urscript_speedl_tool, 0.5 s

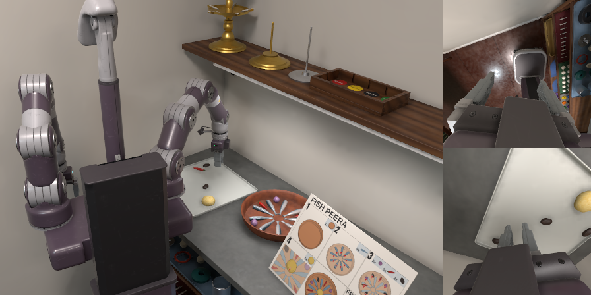R 17 1029 1730, 1 100 0, -26 0 -97, 23. L -552 982 1364, 0 100 -1, 98 0 20, 94. Base. Camera 1118, 1 48 88, 100 -3 0

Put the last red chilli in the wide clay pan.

speedl(in_tool([-0.156, -0.068, 0.046, 0.00, 0.00, 0.12]), a=5) # right
rq_move(191) # right
speedl(in_tool([0.001, 0.000, 0.000, 0.00, 0.00, 0.00]), a=5) # left
rq_move(0) # left
set_base([0.000, 0.000, 0.000])
